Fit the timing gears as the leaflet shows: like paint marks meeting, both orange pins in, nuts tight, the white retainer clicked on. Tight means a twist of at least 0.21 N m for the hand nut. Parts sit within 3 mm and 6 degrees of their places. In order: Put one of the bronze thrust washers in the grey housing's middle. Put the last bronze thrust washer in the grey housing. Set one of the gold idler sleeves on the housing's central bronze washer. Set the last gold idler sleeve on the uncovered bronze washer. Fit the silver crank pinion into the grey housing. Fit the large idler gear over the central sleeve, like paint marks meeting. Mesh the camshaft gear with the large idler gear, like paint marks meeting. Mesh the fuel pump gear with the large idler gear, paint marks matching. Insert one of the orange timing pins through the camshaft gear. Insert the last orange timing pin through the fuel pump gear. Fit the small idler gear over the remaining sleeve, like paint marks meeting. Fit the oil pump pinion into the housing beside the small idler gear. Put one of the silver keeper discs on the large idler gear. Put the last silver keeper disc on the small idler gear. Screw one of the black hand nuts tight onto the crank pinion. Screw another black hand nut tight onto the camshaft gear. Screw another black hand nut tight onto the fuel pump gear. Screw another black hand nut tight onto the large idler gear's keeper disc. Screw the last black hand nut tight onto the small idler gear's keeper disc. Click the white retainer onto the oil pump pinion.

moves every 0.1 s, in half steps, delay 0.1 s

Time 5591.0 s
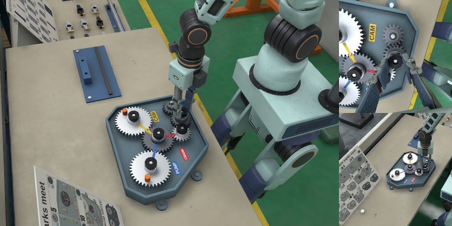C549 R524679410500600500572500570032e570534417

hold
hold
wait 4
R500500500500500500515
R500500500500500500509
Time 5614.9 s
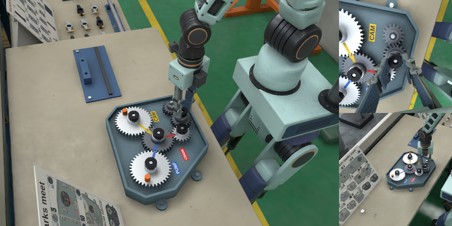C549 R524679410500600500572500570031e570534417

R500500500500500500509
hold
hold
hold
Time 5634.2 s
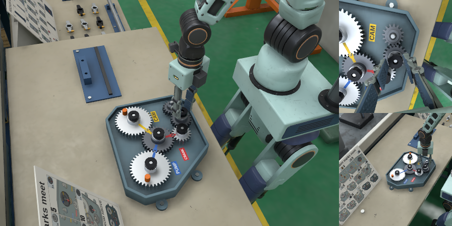C549 R524679410500600500572500570043e570534417

hold
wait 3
R500500500500500500478
hold
hold
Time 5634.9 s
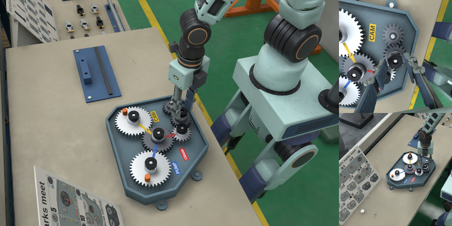C549 R524679410500600500572500570037e570534417

hold
hold
hold
hold
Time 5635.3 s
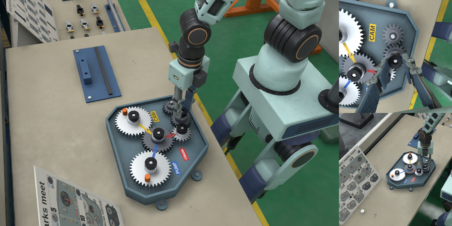C549 R524679410500600500572500570031e570534417

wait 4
R500500500500500500514
R500500500500500500509
hold
hold
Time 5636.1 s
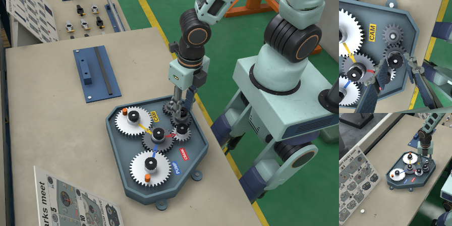C549 R524679410500600500572500570041e570534417

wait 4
R500500500500500500478
hold
hold
hold
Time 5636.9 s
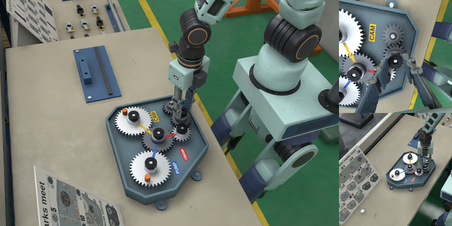C549 R524679410500600500572500570032e570534417

hold
hold
hold
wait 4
R500500500500500500514
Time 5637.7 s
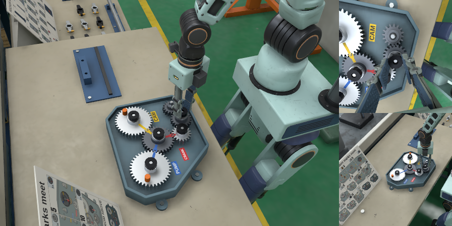C549 R524679410500600500572500570031e570534417

R500500500500500500509
hold
hold
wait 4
R500500500500500500478
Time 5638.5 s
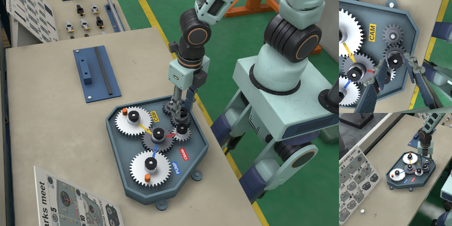C549 R524679410500600500572500570040e570534417

hold
hold
hold
hold
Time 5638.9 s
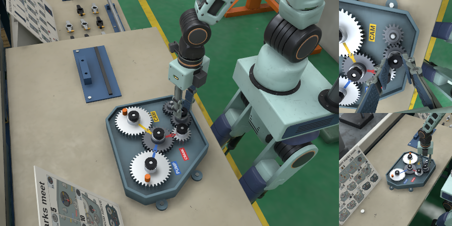C549 R524679410500600500572500570032e570534417

hold
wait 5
R500500500500500500514
R500500500500500500509
hold
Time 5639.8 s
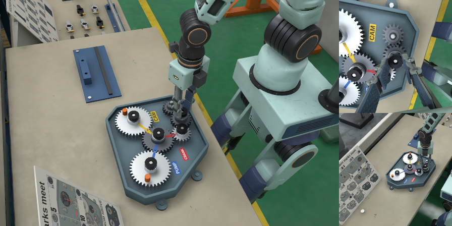C549 R524679410500600500572500570032e570534417

hold
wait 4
R500500500500500500478
hold
hold
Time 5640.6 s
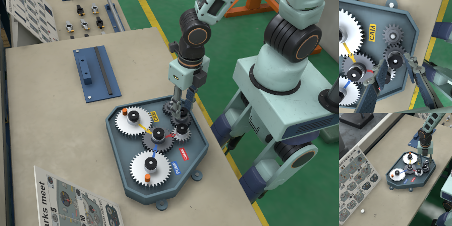C549 R524679410500600500572500570039e570534417

hold
hold
hold
hold
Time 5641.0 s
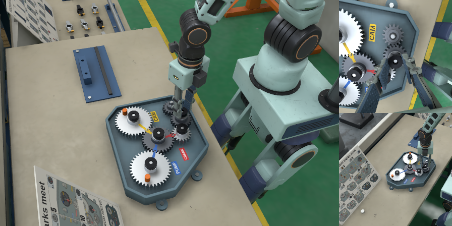C549 R524679410500600500572500570031e570534417

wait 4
R500500500500500500515
R500500500500500500509
hold
hold
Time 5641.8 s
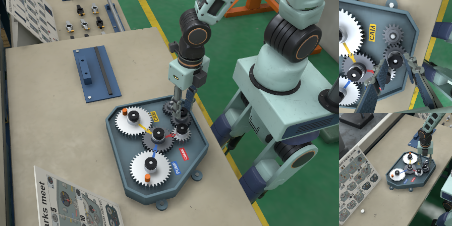C549 R524679410500600500572500570043e570534417

hold
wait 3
R500500500500500500478
hold
hold
